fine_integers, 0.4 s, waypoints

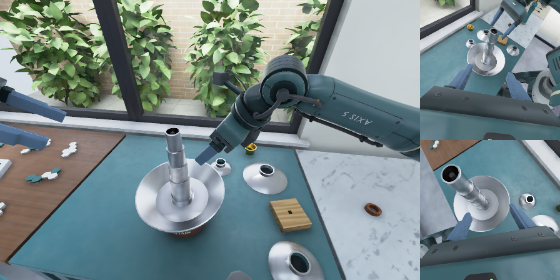R 431 55 272, 21 54 -82, 94 -34 2, 84. L 318 312 374, 36 -69 -63, -89 -46 0, 76. Base. Head 8 36. Camera 116 12 524, 80 12 -59, 14 -99 0
43105,5478,27216,-22117,-15665,-7170,8433,31827,31226,37422,21358,-12917,10083,7600,0,0,0,1446,6297

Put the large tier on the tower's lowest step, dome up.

48610,-4210,16582,-22842,-13574,-8911,8433,31802,31216,37428,21365,-12921,10081,7600,-20,-8,0,1439,6285
